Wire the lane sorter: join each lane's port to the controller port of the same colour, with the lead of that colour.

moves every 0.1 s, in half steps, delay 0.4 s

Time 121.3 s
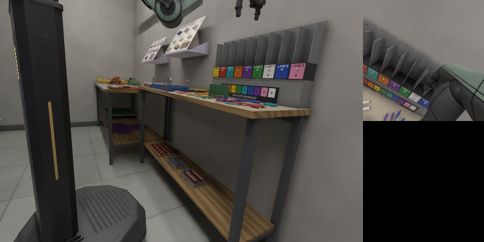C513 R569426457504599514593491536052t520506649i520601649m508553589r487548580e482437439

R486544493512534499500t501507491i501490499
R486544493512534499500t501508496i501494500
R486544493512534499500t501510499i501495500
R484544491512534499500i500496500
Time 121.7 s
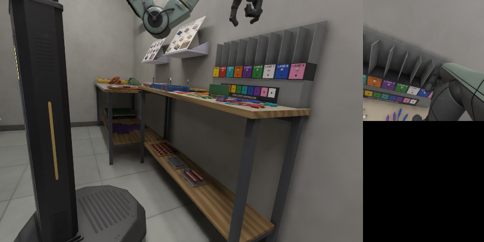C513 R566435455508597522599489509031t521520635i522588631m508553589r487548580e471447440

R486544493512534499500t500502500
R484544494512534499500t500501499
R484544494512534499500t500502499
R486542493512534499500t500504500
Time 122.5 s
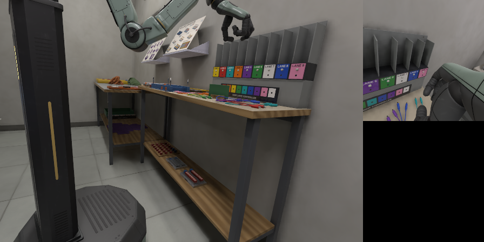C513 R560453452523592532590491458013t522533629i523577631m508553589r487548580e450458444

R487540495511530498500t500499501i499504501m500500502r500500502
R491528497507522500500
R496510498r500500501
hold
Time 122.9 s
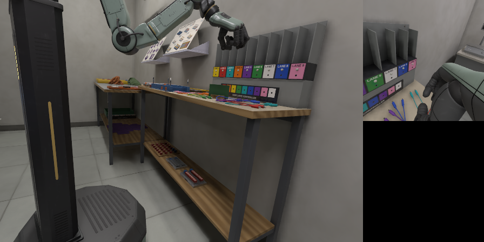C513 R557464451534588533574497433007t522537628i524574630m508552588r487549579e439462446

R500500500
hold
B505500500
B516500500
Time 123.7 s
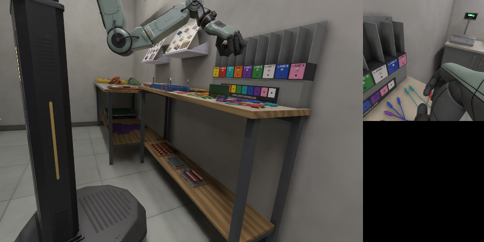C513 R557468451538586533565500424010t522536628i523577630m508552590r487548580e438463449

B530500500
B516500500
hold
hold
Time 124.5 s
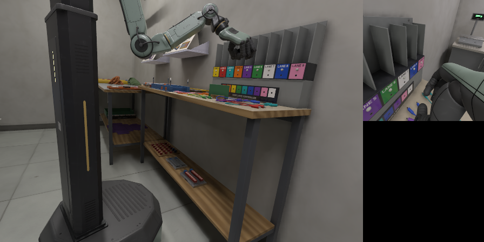C513 R574469468538587532565500424010t522536628i523577630m508552590r487548580e454463465

hold
hold
Rt500499502i500502503m500500501
Rt500490512i498513514m499499514r500499507
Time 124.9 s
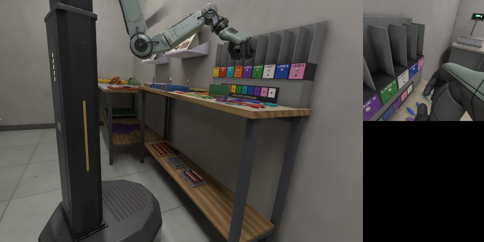C513 R574469468538587532565500424010t522536628i523577630m508552590r487548580e454463465

Rt501474519i499530519m498516540r499504533
Rt499462517i502539514m497553555r497538560
Rt500466507i502531504m498563541r496572554
Rt497477500i505513500m499550517r498569528
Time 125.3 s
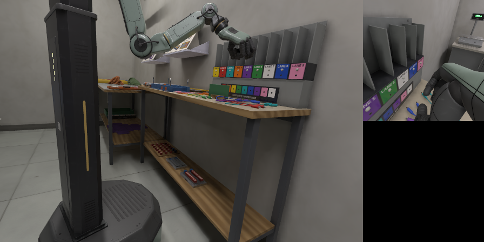C513 R574469468538587532565500424014t522533633i523582636m508552594r487548582e454463465

Ri504506499m500527502r501535505
Rm500513500r501515498
Rt499501501i501500500m500501500r500503499
R495504503497490499500t499505501i500496500m500492500r500498499
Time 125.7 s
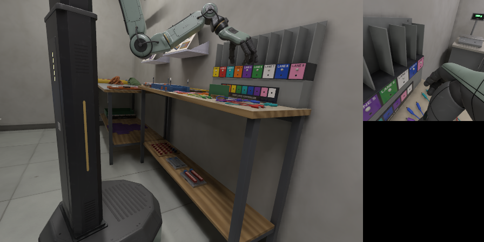C513 R574469468538587532565500424107t522491649i525623650m505613650r483611647e454463465

R488508508493476500500t500508501i500493500m500489500r500492500
R484510508488468501500t500511501i500493499m500489500r500490500
R484512508487466499500t500509500i500494498m500489500r500490500
R483514511489466498500t500506499i500494499m500489500r500490500
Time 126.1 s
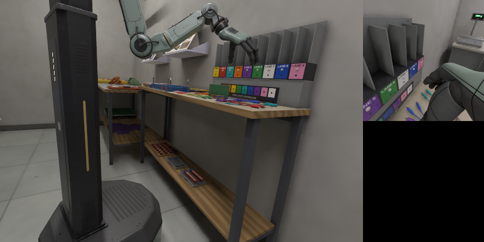C513 R573469468537587533568499426112t519489648i527620651m505620650r484622646e453463464

R483512511490466499500t500505499i500492500m500489500r500490500
R485512510488466501500t500507500i500490501m500489500r500489500
R485512510488466501500t500509500i500489500m500489500r500489500
R485512510490466499500t500510500i500489500m500494500r500489500
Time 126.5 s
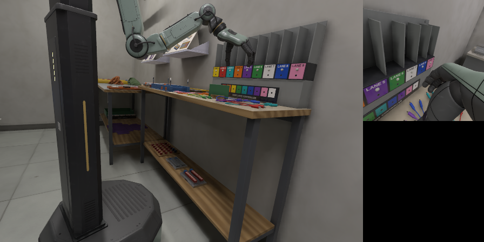C513 R569472471529590533584493447088t519501649i527611650m505606650r484609645e449464463

R483512511489466498500t500510500i500490500m500495500r500495500
R483514511487466499500t500510500i500495500m500496500r500495500
R486514512488466501500t500510500i500495500r500496500
R487512513490466499500t500503499i500496499m500498499
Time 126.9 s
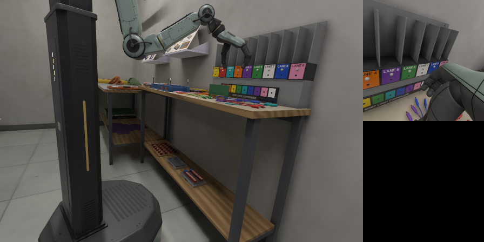C513 R566475473520593532595489472065t519511649i527597650m505593650r484595646e447465462

R486512512490466499500t501517497i500486498m500494499
R485514510488466501500t500501500i500499500m501500500
R486514512488466501500t500508499i500497500m500498500
R487514513488466501500t500494501i500506501m500503501
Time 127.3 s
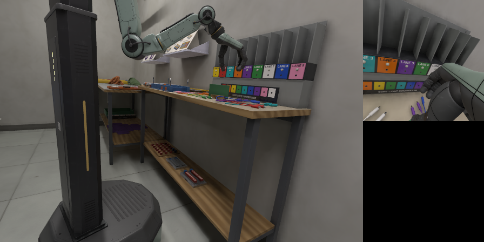C513 R562478476513595527599487499048t519522649i527590650m505589650r484590646e447465461

R487514513488466501500
R486516512488466501500t500495501
R486516512490466499500i500501500
R487514513490466499500
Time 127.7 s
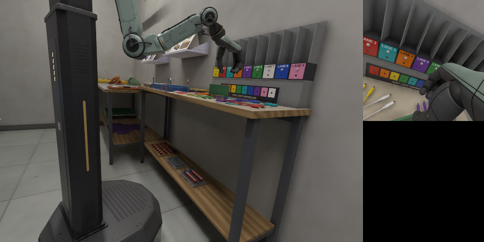C513 R559481478507598521596488527038t520529648i527585650m505587650r484589646e449464461

R487514513488466501500
R487516513488466501500
R487516513488466501500
R487514513490466499500
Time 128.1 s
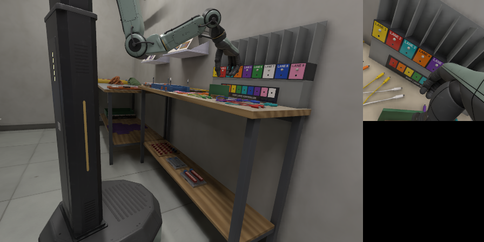C513 R555485480502599513585491552046t520524649i527589650m505588650r484589646e452464461

R487516513490466499500
R490512509491476501500
R495504503496490501500
R500500500
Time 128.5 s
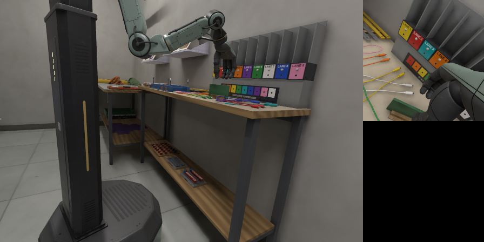C513 R552488483500600504568497573046t520524649i527589650m505588650r484589646e455463461

hold
hold
R500514500
R501534502
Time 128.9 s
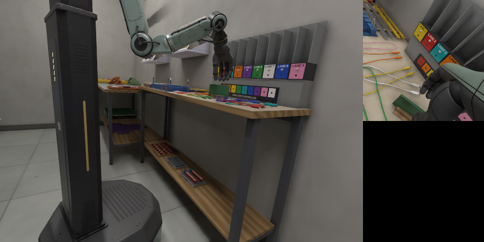C513 R551490484500600500559500581046t520524649i527589650m505588650r484589646e457462461

R501550502
R500556500
R500558500
R500558500500502500500
R500552500
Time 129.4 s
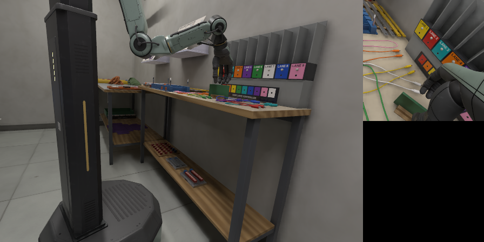C513 R551497484500600500559500580046t520524649i527589650m505588650r484589646e455463461

R501540502
R501524502
hold
hold
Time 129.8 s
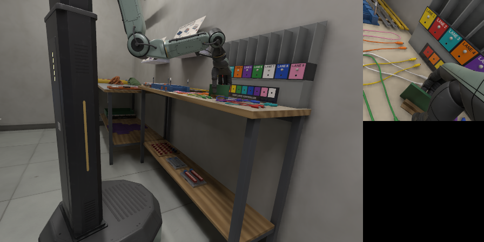C513 R551508484499600500560500580046t520524649i527589650m505588650r484589646e453463461

Rt500501500m500499500
Rt500505500i500496500m500496500r500496500
Rt500506500i500495500m500494500r500495500
Rt500505500i500495500m500494500r500495500
Rt500505500i500495500m500494500r500495500
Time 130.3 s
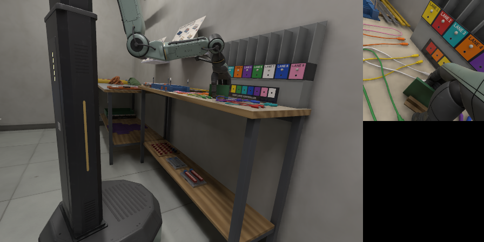C513 R552512484500600500560500580045t520524649i527589650m505588650r484589646e452464462

Rt500504500i500495500m500494500r500495500
Rt500504500i500495500m500494500r500495500
Rt500505500i500495500m500494500r500495500
Rt500505500i500495500m500494499r500495500
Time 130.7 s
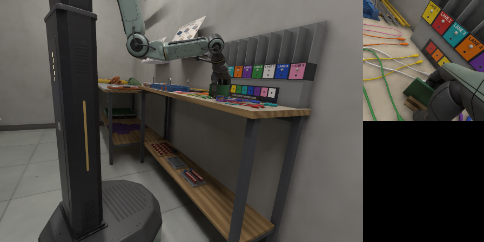C513 R552512484500600500560500580032t520530649i527583650m505581650r484583646e452464461

Rt499500500i500495500m500499499r500495500
Ri500495500r500495500
Rt500504499i500499500m500497499r500494500
Rt501511498i500498499m500496499
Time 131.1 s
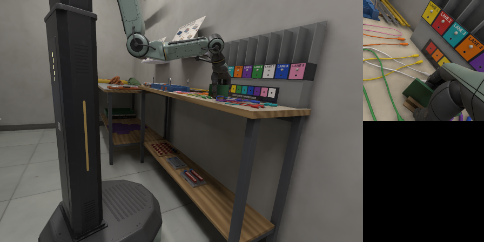C513 R552512484500600500560500580023t520534649i527576650m505577651r484576646e452464462

Rt501517496i500495498m500494499r500498499
Rt501519495i500493498m501494498r500497499
Ri500492497m501493497
Rt501517495
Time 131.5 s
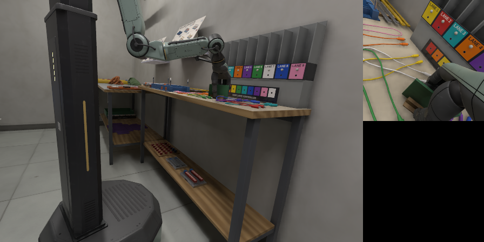C513 R552512484500600500560500580022t520534649i527574650m505576650r484571646e452464462

R500500500
R498496501
R500490500
R500486500i499491497m500497499r501496498
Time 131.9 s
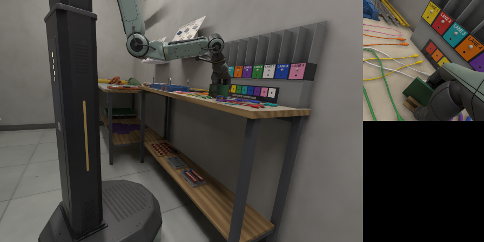C513 R552512484500600500560500580021t520535649i527574650m505576651r484571646e452464461

R500488500
R500494500
Rt499516495r500498499
R500498500
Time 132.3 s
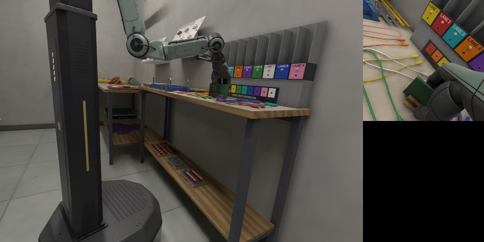C513 R551511484500600500560500580019t521536649i527575650m506573649r484571646e452464461

hold
R500486500
R500466500
R496452508
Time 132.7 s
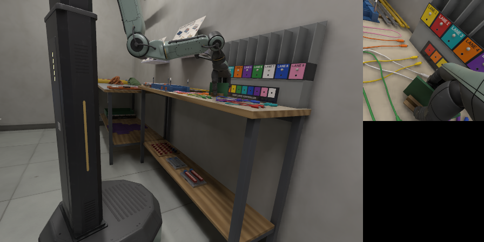C513 R551510484500600500560500580019t521536649i527575650m505573649r484570645e452463461

R486448519500502500500
R474456537500504500500
R461468557500506500500
R452478571500508500500
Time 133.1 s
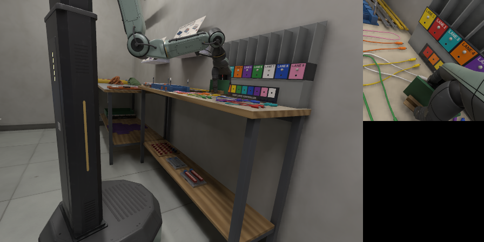C513 R551503485500600500560500580019t521536649i527575650m505573649r484571645e453463462

R449484578500508500500
R448488581500508500500t498515496i500490497
R449490582503506501500
R448494583503506501500
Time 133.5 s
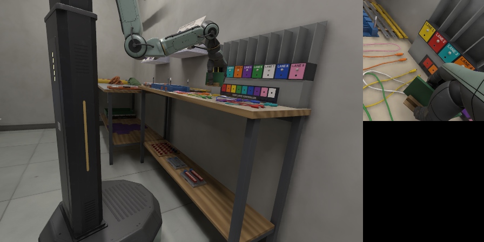C513 R543496497500600500564500577019t521536649i527575650m505573649r484571645e446465464

R448496583500506500500
R448498583500506500500
R449498582503506501500
R449498582503506501500
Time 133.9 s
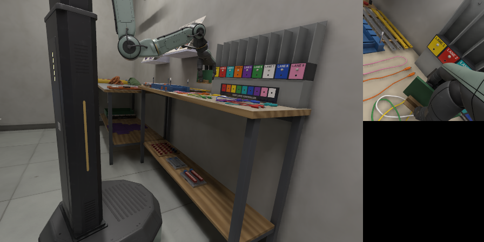C513 R532493515500600500568500573019t520536649i527575650m505573649r484571645e438466465

R449498582
R448496583501504502500
R448498583501506502500
R449498585502506499500
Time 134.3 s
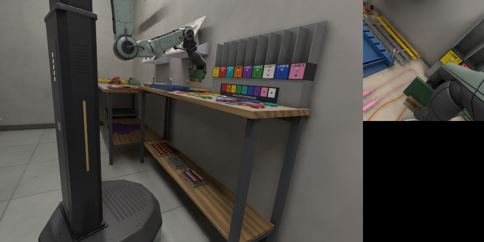C513 R520493534500600500572500569019t520536649i527575650m505573649r484571645e434466466

R451496584502506499500
R449496582501506502500
R449498582501506502500
R451498584501506502500
